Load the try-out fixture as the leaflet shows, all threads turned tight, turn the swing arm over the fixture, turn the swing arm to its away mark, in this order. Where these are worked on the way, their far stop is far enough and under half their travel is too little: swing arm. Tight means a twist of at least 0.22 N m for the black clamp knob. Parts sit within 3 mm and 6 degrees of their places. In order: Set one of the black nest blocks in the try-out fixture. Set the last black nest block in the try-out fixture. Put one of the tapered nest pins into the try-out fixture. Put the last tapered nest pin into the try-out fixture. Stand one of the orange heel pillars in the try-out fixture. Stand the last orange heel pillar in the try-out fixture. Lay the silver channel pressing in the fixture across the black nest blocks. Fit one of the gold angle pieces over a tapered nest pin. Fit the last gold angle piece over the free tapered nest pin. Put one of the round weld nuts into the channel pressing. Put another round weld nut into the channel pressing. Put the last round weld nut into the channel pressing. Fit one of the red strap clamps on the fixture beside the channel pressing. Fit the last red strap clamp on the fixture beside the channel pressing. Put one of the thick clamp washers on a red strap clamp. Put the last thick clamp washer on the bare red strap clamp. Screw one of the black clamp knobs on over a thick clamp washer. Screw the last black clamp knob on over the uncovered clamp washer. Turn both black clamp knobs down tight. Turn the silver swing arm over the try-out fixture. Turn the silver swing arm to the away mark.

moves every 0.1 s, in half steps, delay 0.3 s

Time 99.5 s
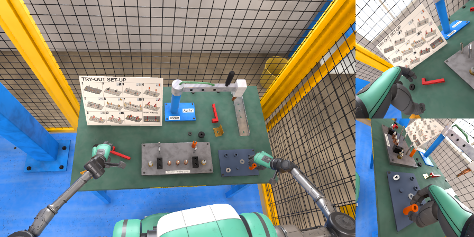C564 R629818337498600500424499565015t515531624i523561625m506561625r491540561l479539555e662725255 L446791333501600500506500400068t515494624i524412625m506411625r490460566l478461560e406719237

R438444516499500502500
R403446521499498504500
R386452526r500501499l500501499
R384456529
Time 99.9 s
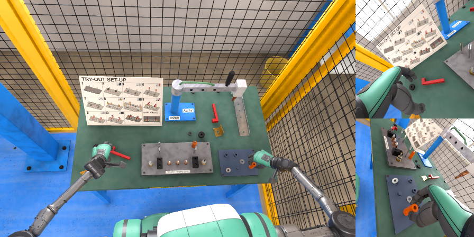C564 R626813338498600500424499565015t515531624i523561625m506561625r490540558l479539553e662720256 L446791333501600500506500400068t515494624i524412625m506411625r490460566l478461560e406719237

R382458531
R378462530m499495498r500501499l500501499
R376466528
R375468527
